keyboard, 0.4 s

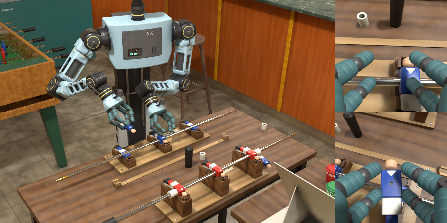R -170 884 1528, 58 70 -41, -58 0 -81, 21, tips 19 -19 131, 19 19 131, -19 19 131, -19 -19 131. L -3 983 1638, 46 64 -61, -79 -2 -62, 40, tips 19 28 131, 19 -28 131, -19 -28 131, -19 27 131. Base. Camera 1922, 0 48 88, 100 0 0

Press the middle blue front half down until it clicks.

R> middle 0 -1 0 L> f7 ring 0 1 0
